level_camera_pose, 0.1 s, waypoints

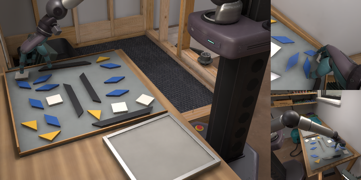R -379 580 1000, 0 100 0, -91 0 -42, 61, tips 15 -4 125, 15 99 125, 6 44 74, -10 40 66, -22 38 59. Base. Camera 650, 0 57 83, 100 0 0
R405645500500600500409500458061t500500500i500500500m500500500r500500500l500500500 B500500500

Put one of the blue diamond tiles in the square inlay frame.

R405645499500600500409500458050t500508500i500492500r500499499l501500499 B500501500
